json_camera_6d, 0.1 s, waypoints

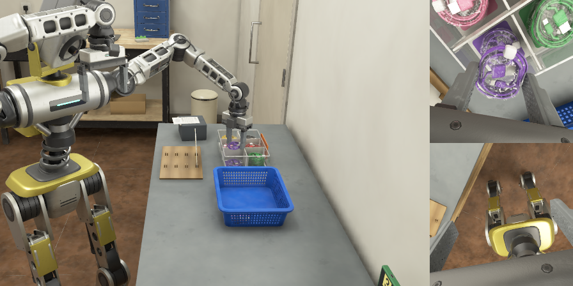R -297 -138 1219, -3 91 41, -69 28 -67, 110. L 80 2 1725, -4 91 40, 78 28 -56, 52. Base. Camera 805, 4 -91 -41
{"right": {"position": [-0.297, -0.138, 1.219], "rotation": [0.722, 0.307, -0.620, -0.691, 0.275, -0.669], "gripper": 0.110}, "left": {"position": [0.080, 0.002, 1.725], "rotation": [0.629, -0.294, 0.720, 0.777, 0.280, -0.564], "gripper": 0.052}, "base": [0.000, 0.000, 0.000]}

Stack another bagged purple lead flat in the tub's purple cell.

{"right": {"position": [-0.297, -0.138, 1.218], "rotation": [0.723, 0.307, -0.620, -0.690, 0.275, -0.669], "gripper": 0.110}, "left": {"position": [0.079, 0.005, 1.733], "rotation": [0.627, -0.297, 0.720, 0.778, 0.281, -0.562], "gripper": 0.052}, "base": [-0.001, 0.000, 0.000]}
